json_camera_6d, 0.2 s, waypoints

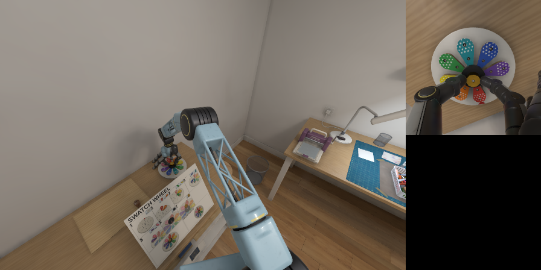R -226 201 1185, 0 78 62, -97 15 -19, 26, tips 0 -26 176, 30 124 157, 0 24 178, -30 124 158. Base. Camera 1757, 0 -78 -63
{"arm": {"position": [-0.226, 0.201, 1.185], "rotation": [0.247, 0.604, -0.758, -0.969, 0.153, -0.194], "gripper": 0.026, "thumb": [0.000, -0.026, 0.176], "index": [0.030, 0.124, 0.157], "middle": [0.000, 0.024, 0.178], "ring": [-0.030, 0.124, 0.158]}, "base": [0.000, 0.000, 0.000]}

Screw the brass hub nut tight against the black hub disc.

{"arm": {"position": [-0.226, 0.201, 1.185], "rotation": [-0.056, 0.622, -0.781, -0.998, -0.037, 0.042], "gripper": 0.009, "thumb": [0.000, -0.009, 0.170], "index": [0.030, 0.117, 0.163], "middle": [0.000, -0.002, 0.167], "ring": [-0.030, 0.117, 0.163]}, "base": [0.000, 0.000, 0.000]}
